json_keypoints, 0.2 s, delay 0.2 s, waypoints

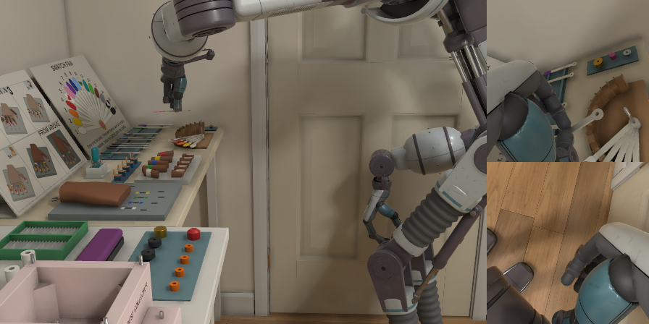R 166 -155 446, -62 -13 -77, 75 17 -63, 37, tips 21 29 153, 30 87 155, 6 87 154. L 737 254 886, 4 3 -100, -83 56 -1, 0, tips 24 -46 133, 27 -69 135, 9 -54 86. Base. Camera -383 1488 1204, 55 -79 -28, -82 -57 -2
{"right": {"points": [240.8, -140.2, 538.6, 144.7, -160.3, 464.0, 188.0, -150.4, 427.6], "thumb": [21.3, 29.2, 153.3], "index": [29.7, 86.9, 154.6], "middle": [6.0, 87.0, 154.4]}, "left": {"points": [733.1, 250.5, 1006.4, 729.1, 259.5, 886.3, 745.7, 248.4, 886.6], "thumb": [24.1, -46.1, 132.7], "index": [27.2, -69.2, 135.4], "middle": [9.0, -53.9, 86.4]}, "base": [0.0, 0.0, 0.000]}

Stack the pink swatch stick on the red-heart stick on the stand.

{"right": {"points": [240.7, -140.1, 538.7, 144.8, -160.2, 463.8, 187.7, -150.3, 427.8], "thumb": [21.5, 28.3, 153.3], "index": [29.6, 86.9, 154.0], "middle": [6.0, 86.2, 154.5]}, "left": {"points": [723.1, 225.4, 1002.3, 718.9, 235.3, 882.4, 736.2, 224.8, 882.6], "thumb": [24.2, -47.5, 132.0], "index": [27.0, -68.2, 135.2], "middle": [9.0, -53.9, 86.3]}}
